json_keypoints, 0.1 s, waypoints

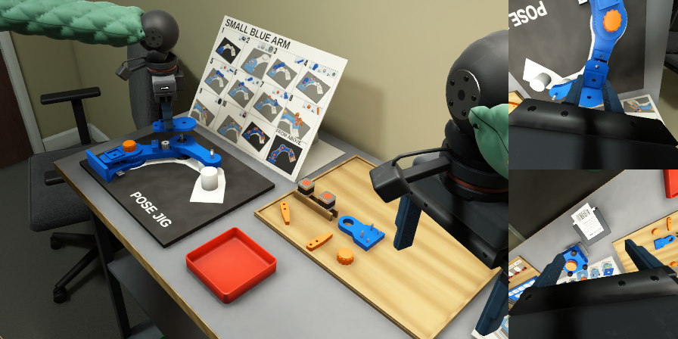R 525 -330 300, 0 0 -100, 32 95 0, 110. L 670 401 122, 0 -1 -100, 50 86 -1, 34. Base. Camera 161 -435 663, 56 59 -58, 73 -68 1
{"right": {"points": [525.3, -329.3, 419.6, 504.7, -391.3, 299.8, 545.8, -268.0, 299.5]}, "left": {"points": [670.6, 402.1, 241.9, 684.1, 424.8, 121.7, 656.7, 377.8, 122.0]}, "base": [0.0, 0.0, 0.000]}

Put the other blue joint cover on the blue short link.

{"right": {"points": [525.0, -329.4, 419.8, 504.7, -391.4, 299.9, 545.1, -267.9, 299.6]}, "left": {"points": [667.5, 414.1, 227.5, 672.9, 422.3, 107.5, 662.6, 405.2, 107.5]}, "base": [0.0, 0.0, 0.001]}
